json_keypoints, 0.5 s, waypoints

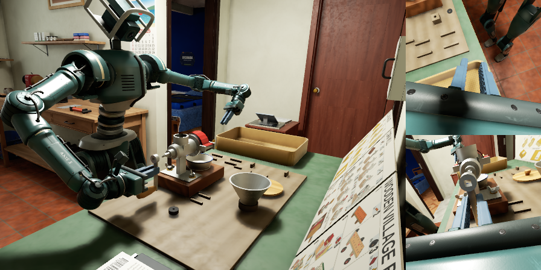R 417 -328 117, 22 97 -1, 97 -22 -2, 13. L 439 299 147, -29 -63 -72, -74 63 -24, 22. Base. Camera 852 -991 450, -37 89 -27, 92 39 3
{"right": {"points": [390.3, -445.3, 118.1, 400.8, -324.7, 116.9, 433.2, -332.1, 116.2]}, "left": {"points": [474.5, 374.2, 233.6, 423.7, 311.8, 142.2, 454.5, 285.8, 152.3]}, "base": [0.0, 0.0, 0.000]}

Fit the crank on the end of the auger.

{"right": {"points": [393.8, -428.2, 115.0, 410.6, -309.0, 115.3, 430.3, -313.4, 114.9]}, "left": {"points": [474.4, 374.4, 233.5, 423.5, 311.9, 142.2, 454.3, 285.9, 152.3]}}
